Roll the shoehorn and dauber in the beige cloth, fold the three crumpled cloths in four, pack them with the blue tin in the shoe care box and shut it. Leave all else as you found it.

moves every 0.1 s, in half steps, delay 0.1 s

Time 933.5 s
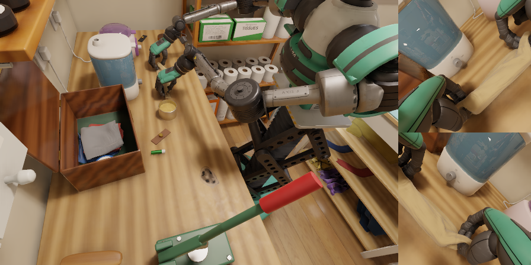C551 R463648475497600499411497455008t515538623i523560624m506561624r490543556l478541551e563576510 L478649432497600500600503502000t516457621i520442625m504441624r487443622l472441609e540589354

Rt501502500i500498500 Lt501493498
Rm500499500 Lm500502500
Lm500502499r500501500
Rt501503499i500497499m500498500 Lt501492497i500508497m500503499r500501500l500501500
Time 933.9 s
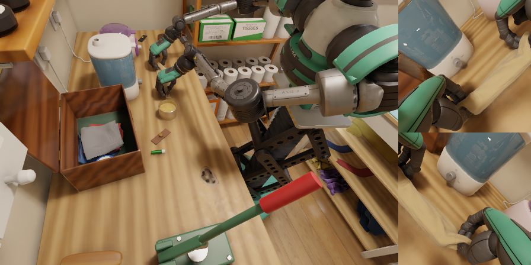C551 R463648475497600499411497455007t515538623i523560625m506561624r490543556l478541551e563576510 L478649432497600500600503502000t516457621i521443625m504443624r487445622l472443609e540589354

hold
Lr500501500
Ll501501500
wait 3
Rt501503499m500498499
Rt501504499
Rt501505498i499497499
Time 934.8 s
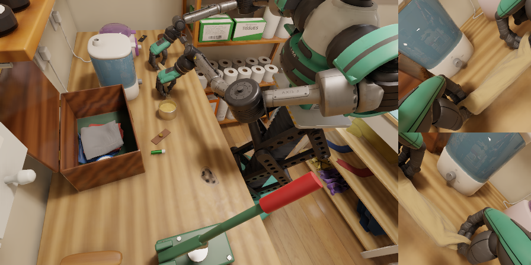C551 R463648475497600499411497455005t515539623i524559625m506559624r490543556l478541551e563576510 L478649432497600500600503502000t516457622i521443625m504444624r487447622l473445609e540589354

Rt501506498i499496499m500498499
Rt501506498m500497499
Rt502506498i500496499r500500499
hold
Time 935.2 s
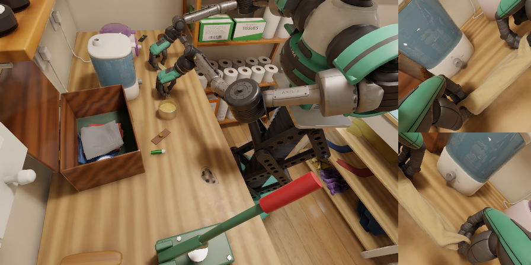C551 R463648475497600499411497455002t514541622i523558624m506558624r490543556l478541551e563576510 L478649432497600500600503502000t516457622i521443625m504444624r487447622l473445609e540589354

Rt502506498
Rt502507498i499496499m500497499
Rt502509497i499495499m500496499
Rt502510496i499494498
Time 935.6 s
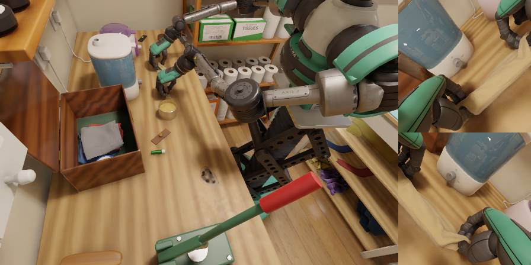C551 R463648476497600499411497455001t515541622i523558625m506557624r490543556l478541551e563576510 L478649432497600500600503502000t516457622i521443625m504444624r487447622l473445609e540589354

Rm499495498
Rt502511496i499494498
hold
hold
hold
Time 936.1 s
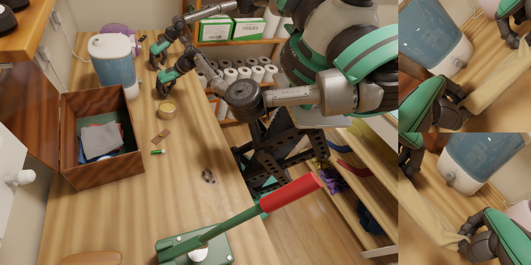C551 R463648475497600499411497455000t514542622i523557625m505557624r490543556l478541551e563576510 L478649432497600500600503502000t516457622i521443625m504444624r487447622l473445609e540589354

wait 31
R502496500 L500494500
R502490500 L500488500
R500482500 L500482500
R498478498 L500480500
R500476498 L500476500
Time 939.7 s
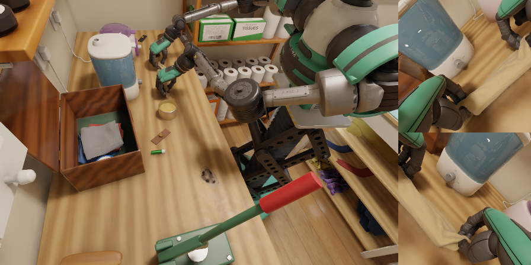C551 R463646476497600499411497455000t514542622i523557625m505557624r490543556l478541551e563575511 L478646432497600500600503502000t516457622i521443625m504444624r487447622l473445609e540588354

R500476500 L500476500e492484497
R500482500 L500484500e492484499
hold
hold
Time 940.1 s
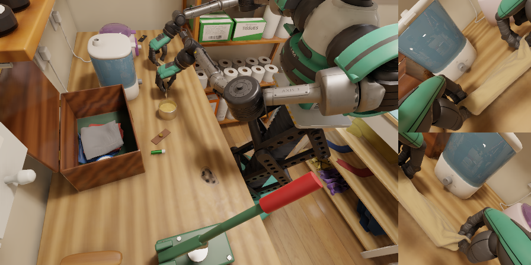C551 R463642476497600499411497454000t514542622i523557625m505557624r490543556l478541551e564574511 L478643432497600500600503502000t516457622i521443625m504444624r487447622l473445609e539586353

hold
hold
R502482500 L502480500
R506462499 L504460502
R508440501t502508498i500495499m500496499 L508438499e481466490
